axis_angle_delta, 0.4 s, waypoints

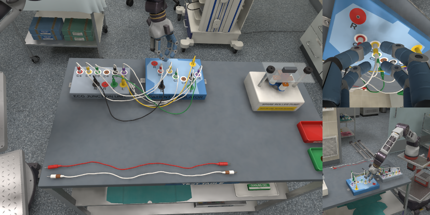R 1015 49 108, 15 -34 -93, 96 27 6, 12, tips 18 -14 147, 18 14 147, -18 15 146, -18 -17 146. Base. Camera 705 -570 767, 25 49 -84, 93 -35 8

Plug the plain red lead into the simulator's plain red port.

position: 0.0 -3.2 4.2; rotation: 0.40 -0.69 -0.61 16.2; gripper: 1.3; thumb: 0.0 0.0 0.0; index: 0.0 0.0 0.0; middle: 0.0 -0.1 0.1; ring: 0.0 0.1 0.0
base: 0.0 0.0 0.0
